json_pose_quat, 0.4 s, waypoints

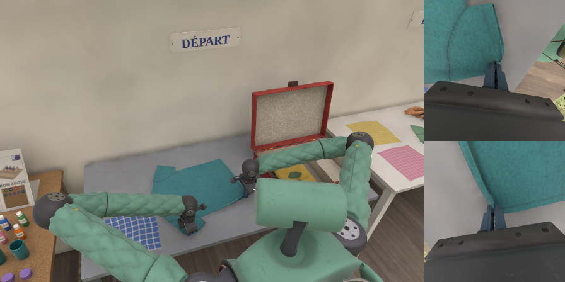R 621 -239 14, 5 0 -100, 100 2 5, 4. L 527 122 15, 5 0 -100, -100 -1 -5, 3. Base. Camera -237 365 1192, 71 -33 -62, -41 -91 1
{"right": {"position": [0.621, -0.239, 0.014], "rotation": [0.017, 0.700, 0.713, 0.019], "gripper": 0.004}, "left": {"position": [0.527, 0.122, 0.015], "rotation": [0.018, -0.711, 0.703, -0.018], "gripper": 0.003}, "base": [0.000, 0.000, 0.000]}

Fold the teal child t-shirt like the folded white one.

{"right": {"position": [0.630, -0.238, 0.033], "rotation": [-0.011, 0.701, 0.713, -0.009], "gripper": 0.000}, "left": {"position": [0.547, 0.122, 0.065], "rotation": [-0.012, -0.711, 0.703, 0.014], "gripper": 0.002}}
